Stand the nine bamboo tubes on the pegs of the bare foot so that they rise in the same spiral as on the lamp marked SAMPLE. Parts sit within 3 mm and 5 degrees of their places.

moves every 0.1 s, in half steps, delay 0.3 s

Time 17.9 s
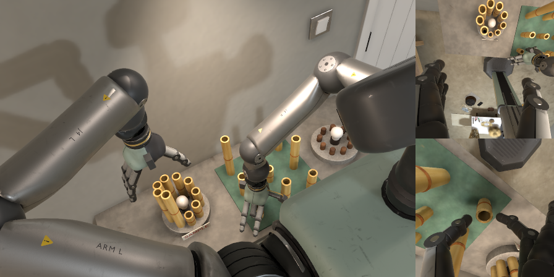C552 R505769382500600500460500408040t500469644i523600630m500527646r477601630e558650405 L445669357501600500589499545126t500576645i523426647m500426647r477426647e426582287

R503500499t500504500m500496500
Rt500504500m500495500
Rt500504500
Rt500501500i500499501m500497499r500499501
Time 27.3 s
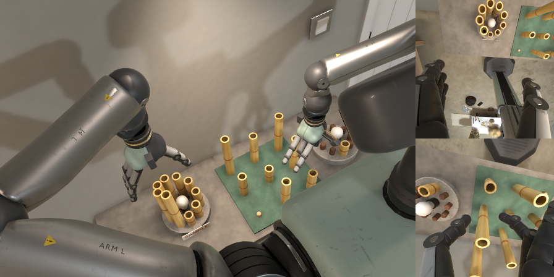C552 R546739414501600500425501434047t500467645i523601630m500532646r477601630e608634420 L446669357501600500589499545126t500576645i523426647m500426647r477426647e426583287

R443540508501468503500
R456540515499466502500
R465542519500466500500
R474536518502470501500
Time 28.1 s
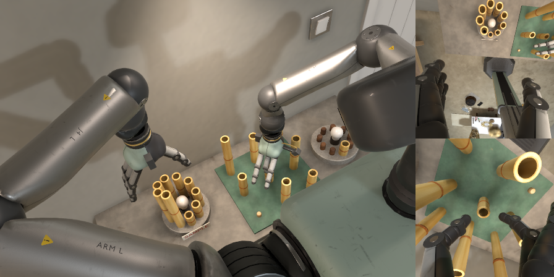C552 R520754416501600500456500410047t500467645i523603629m500532646r477603629e581643417 L445669357501600500589499545126t500576645i523426647m500426647r477426647e426583287

R502502501
hold
hold
hold
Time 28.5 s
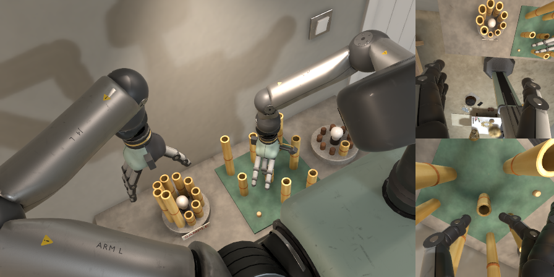C552 R518757417501600500464500407047t500467645i523603629m500532646r477603629e579644416 L445669357501600500589499545126t500576645i523426647m500426647r477426647e426583287

hold
R504498500
R506498500
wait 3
R503506499
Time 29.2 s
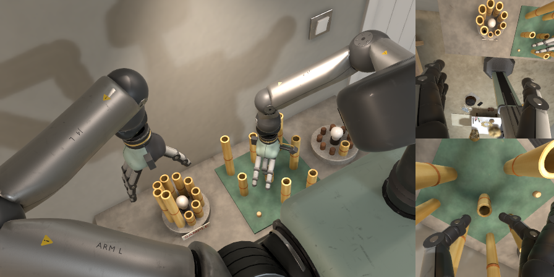C552 R519757417500600500464500407047t500467645i523603629m500532646r477603629e580644416 L445669357501600500589499545126t500576645i523426647m500426647r477426647e426583287

R503514497t500502500m500499500
R503524497m500497500
R503528497t500505499i500496503m500492499r500496503
R501526496t500503500i500500501m500498500r500500501
R501520498t500504500m500497500
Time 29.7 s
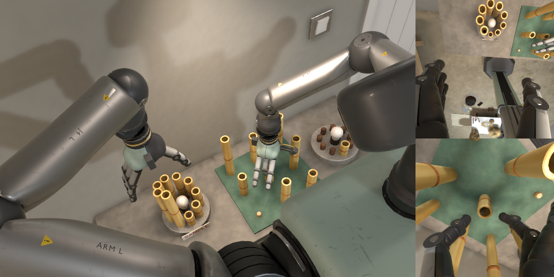C552 R519760417501600500464500407047t500467645i523603629m500532646r477603629e579646416 L445669357501600500589499545126t500576645i523426647m500426647r477426647e426583287

R503512499t500504501i500502498m500496501r500502498
R503504499t500504500
R503502499t500505500m500496500
R503502499t500505500m500495500
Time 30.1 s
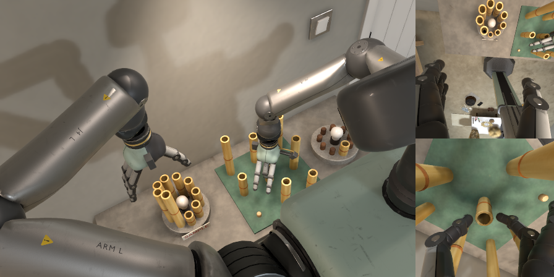C552 R519765417501600500464500407038t500471645i523601630m500527646r477602630e578649415 L445669357501600500589499545126t500576645i523426647m500426647r477426647e426583287

Rt500505500m500495500
Rt500501500m500498500
Rt500504499i500500501m500494498r500500501
Rt500508497i500498502m500488495r500498502
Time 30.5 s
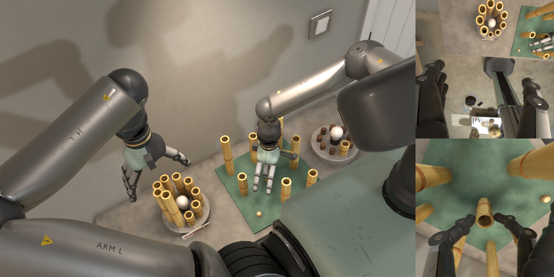C552 R519766417501600500464500407029t500476645i523602629m500522647r477602629e578650414 L445669357501600500589499545126t500576645i523426647m500426647r477426647e426583287

R503496499t500511496i500494505m500483494r500494505
R503484499i500494505m500485494r500494505
R503466499t500511497i500494505m500484495r500494505e504476506
R507444498502502501500i500494505r500494505e511460511
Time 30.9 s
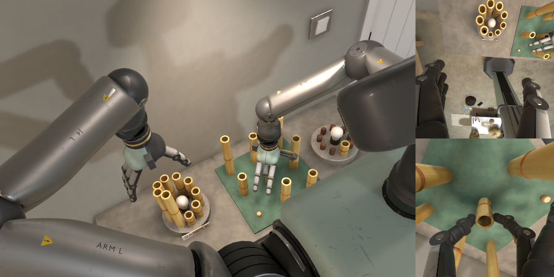C552 R519766417501600500464500407026t500477645i523600631m500521646r477600631e578650415 L445669357501600500589499545126t500576645i523426647m500426647r477426647e426583287

R514424497500506500500i500493505r500493505
R530414494500516500500i500493504r500493504
R549410491500524500500i500493504r500493504
R564420488498530499500i500493504r500493504
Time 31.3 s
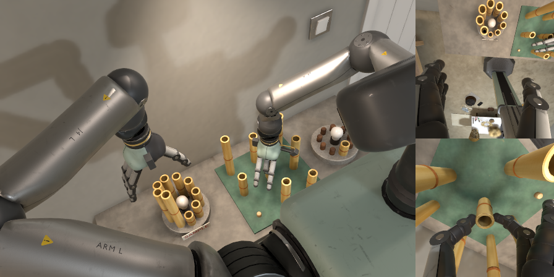C552 R520755417500600500462500407026t500478645i523593637m500521646r477593637e582642417 L445669357501600500589499545126t500576645i523426647m500426647r477426647e426583287

R576434491498534499500i500493504r500493504
R590448500498532499500i500493504r500493504e590466507
R597458510498526499500i500493503r500493503
R602470520500518500500
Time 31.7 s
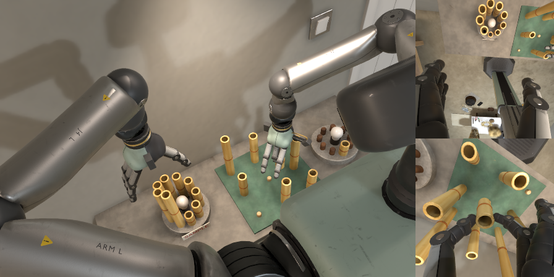C552 R532737415500600500443500418026t500478645i523584642m500521646r477584642e598633420 L445669357501600500589499545126t500576645i523426647m500426647r477426647e426583287

R601480528500510500500
R601486537 L503498499
R597490542500502500500
R600498547501500498500e579494473
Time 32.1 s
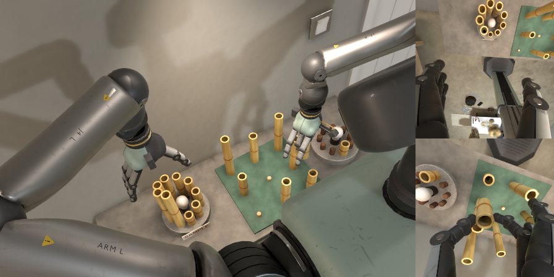C552 R554730419499600500432500427026t500478645i523578645m500521646r477578645e621628418 L446669357501600500589499545126t500576645i523426647m500426647r477426647e426583287

R595504548501494498500e568492473
R593510549500488500500
R591516548500482500500
R581524544503476499500
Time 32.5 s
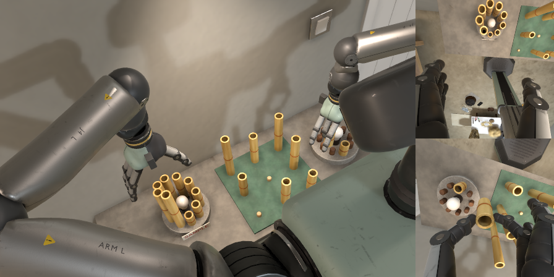C552 R576730429500600500433500426026t500478645i523577645m500521646r477577645e640627412 L446669357501600500589499545126t500576645i523426647m500426647r477426647e426583287

R570530540503472499500
R557534531501466498500
R540536520500464500500
R519534512502466501500
